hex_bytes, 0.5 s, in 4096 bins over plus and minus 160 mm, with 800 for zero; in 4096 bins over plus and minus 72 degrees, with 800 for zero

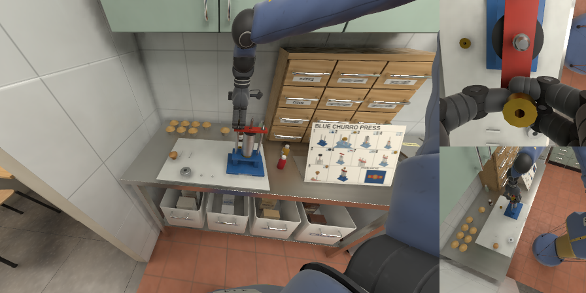R 84 363 575, 0 100 -1, -11 -1 -99, 0, tips 0 -12 159, 15 5 158, -15 4 159. Base. Head -14 40. Camera 632, 0 65 76, 100 0 0

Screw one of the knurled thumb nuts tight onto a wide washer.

8028087DC8067FE801E3F8007D080480084E80880085D80C800800800800800
